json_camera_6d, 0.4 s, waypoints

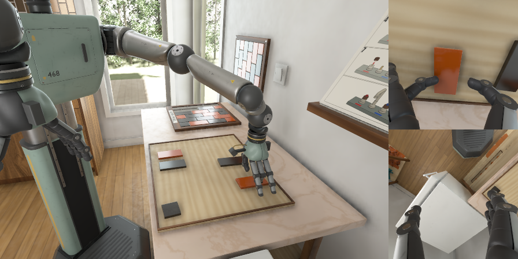R -268 70 384, 0 90 44, 51 -38 77, 126, tips 0 -75 145, 23 74 147, 0 74 147, -23 74 147. L 205 166 787, 0 90 43, -24 -41 88, 52, tips 0 36 132, 23 -103 129, 0 -34 134, -23 -102 129. Base. Camera 520, 0 -90 -44
{"right": {"position": [-0.268, 0.070, 0.384], "rotation": [-0.861, -0.223, 0.457, 0.508, -0.378, 0.774], "gripper": 0.126, "thumb": [0.000, -0.075, 0.145], "index": [0.023, 0.074, 0.147], "middle": [0.000, 0.074, 0.147], "ring": [-0.023, 0.074, 0.147]}, "left": {"position": [0.205, 0.166, 0.787], "rotation": [-0.970, 0.107, -0.220, -0.244, -0.412, 0.878], "gripper": 0.052, "thumb": [0.000, 0.036, 0.132], "index": [0.023, -0.103, 0.129], "middle": [0.000, -0.034, 0.134], "ring": [-0.023, -0.102, 0.129]}, "base": [0.000, 0.000, 0.000]}

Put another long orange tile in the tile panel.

{"right": {"position": [-0.268, 0.070, 0.384], "rotation": [-0.861, -0.223, 0.457, 0.508, -0.377, 0.774], "gripper": 0.126, "thumb": [0.000, -0.075, 0.145], "index": [0.023, 0.074, 0.147], "middle": [0.000, 0.074, 0.147], "ring": [-0.023, 0.074, 0.147]}, "left": {"position": [0.204, 0.177, 0.780], "rotation": [-0.974, 0.100, -0.204, -0.227, -0.424, 0.877], "gripper": 0.053, "thumb": [0.000, 0.036, 0.133], "index": [0.023, -0.103, 0.128], "middle": [0.000, -0.035, 0.134], "ring": [-0.023, -0.102, 0.130]}, "base": [0.000, 0.000, 0.000]}
